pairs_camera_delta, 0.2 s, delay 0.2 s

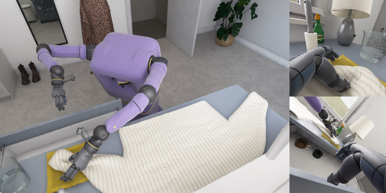R -460 50 1008, 8 92 39, 13 37 -92, 55, tips 17 5 106, 26 75 107, 7 75 107. L -328 306 767, -73 56 40, -1 -59 81, 75, tips 19 2 104, 26 -89 106, 7 -89 106. Camera 963, -3 -74 -67

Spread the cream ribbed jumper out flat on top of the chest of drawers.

R: position x=+0 y=+0 z=+0 grip=+1 thumb thumb_x=-1 thumb_y=+0 thumb_z=+0 index index_x=+0 index_y=+0 index_z=+0 middle middle_x=+0 middle_y=+0 middle_z=+0 | L: position x=+0 y=-7 z=-6 grip=-1 thumb thumb_x=-1 thumb_y=+0 thumb_z=+0 index index_x=+0 index_y=+0 index_z=+0 middle middle_x=+0 middle_y=+0 middle_z=+0
